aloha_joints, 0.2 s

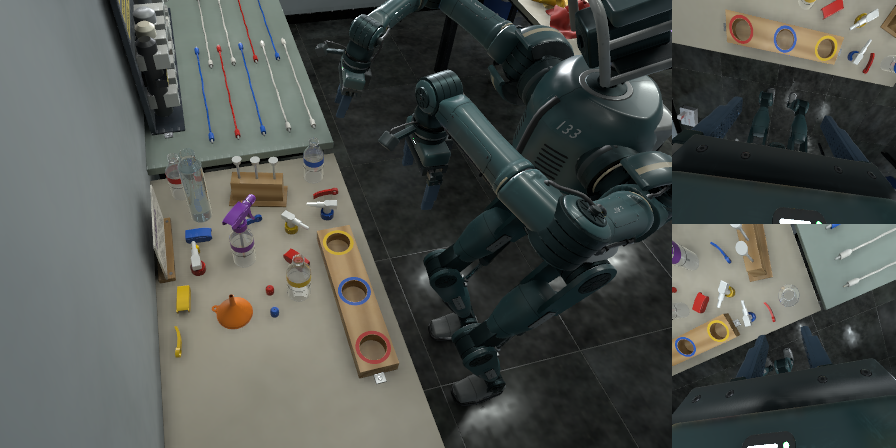R joints 113 63 -107 108 -90 83 -127, 476 -312 276, 22 -4 -97, -16 -99 1, 46. L joints 116 25 -91 98 -66 97 -106, 412 62 376, 0 0 -100, 0 -100 0, 110. Torso joints 401. Base. Camera 746 695 1087, -17 -61 -78, -98 21 4
[2.020, 0.436, -1.589, 1.702, -1.143, 1.685, -1.856, 1.00, 1.980, 1.094, -1.876, 1.882, -1.565, 1.441, -2.211, 0.42, 0.401, 0.000, 0.000, 0.000]

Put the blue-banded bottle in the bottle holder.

[2.020, 0.436, -1.589, 1.701, -1.143, 1.685, -1.856, 1.00, 1.860, 1.062, -1.912, 1.785, -1.684, 1.301, -2.166, 0.42, 0.401, 0.000, 0.000, 0.000]
